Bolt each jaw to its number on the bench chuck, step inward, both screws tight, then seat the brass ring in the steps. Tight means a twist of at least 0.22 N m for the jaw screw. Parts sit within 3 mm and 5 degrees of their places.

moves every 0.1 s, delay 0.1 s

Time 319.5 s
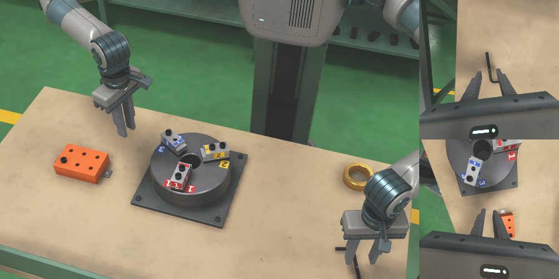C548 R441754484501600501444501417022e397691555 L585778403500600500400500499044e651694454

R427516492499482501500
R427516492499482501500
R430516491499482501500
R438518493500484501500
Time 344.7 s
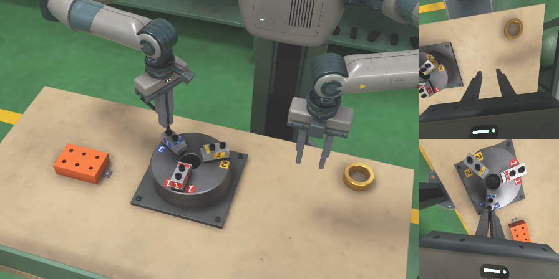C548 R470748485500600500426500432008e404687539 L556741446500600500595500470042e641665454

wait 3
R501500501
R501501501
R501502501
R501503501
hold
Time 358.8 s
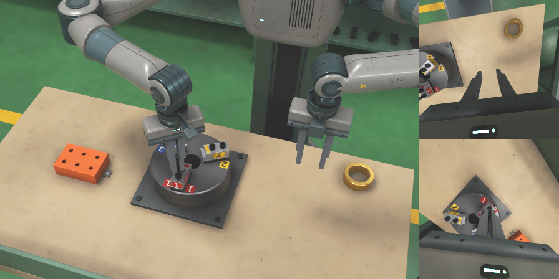C548 R478750450500600500406500466008e422686514 L556741446500600500595500470042e641664454

R500495501
R500492501
R501490501
R501488502500499500500
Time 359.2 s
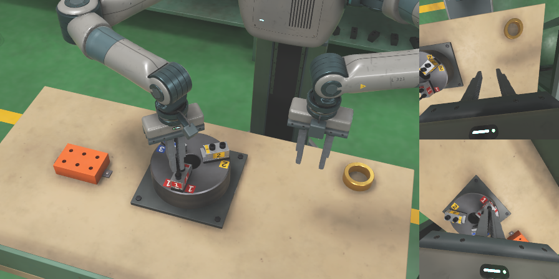C548 R478748450500600500406500465008e422686514 L556741446500600500595500470042e641664454

R502490506500493500500
R503493511500485500500
R504496516500476500500
R505498519500471500500
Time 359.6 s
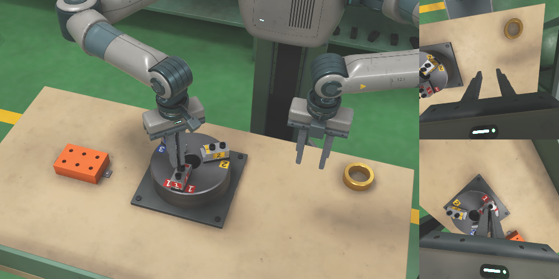C548 R478746452500600499410499456008e422684515 L556741446500600500595500470042e641664454

R504503515501477500500
R502507510501486500500
R501507505
hold
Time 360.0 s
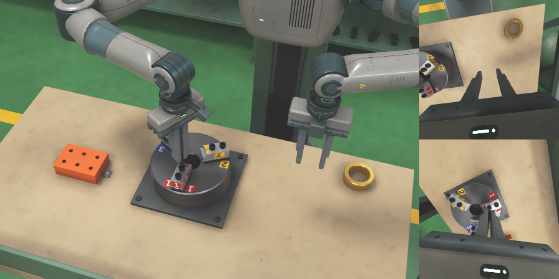C548 R479747456500600500424500435008e420685516 L556741446500600500595500470042e641664454

hold
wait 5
R501500500
R501501500
R500502500
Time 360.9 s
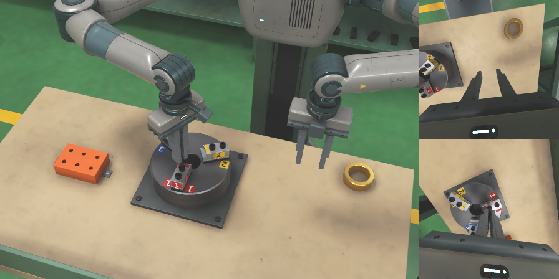C548 R480748456500600500424500435008e420686516 L556741446500600500595500470042e641664454

R500503501
R500503501
R500503502
R500502502500502500500
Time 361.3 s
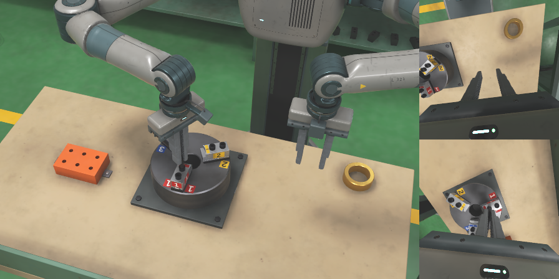C548 R480749456500600500424500435008e420687516 L556741446500600500595500470042e641664454

R500502502500504500500
R500502502500505500500
R500502501500506500500
R500502501500506500500
